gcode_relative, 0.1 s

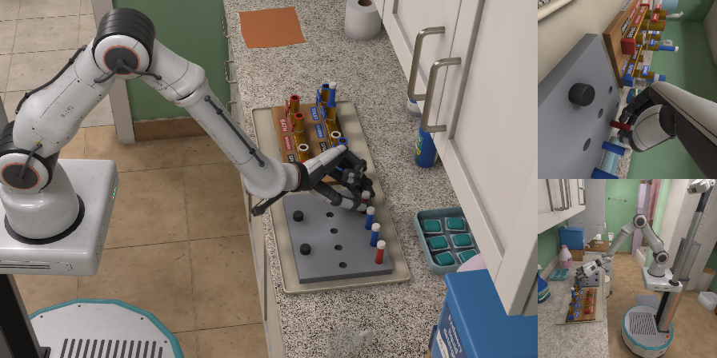R 759 113 63, 82 -15 -55, 18 98 0, 14, tips 22 48 176, 34 82 178, 8 83 178, -14 57 94, -30 55 85. Camera 586 -1113 1352, -2 71 -71, 100 3 0

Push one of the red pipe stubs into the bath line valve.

G91 G1 X-0.1 Y-0.2 Z0.5 A0.0 B0.0 C0.0 S8.3
M100 (index) 0.1 1.4 -0.3
M100 (middle) 0.0 -1.5 0.0
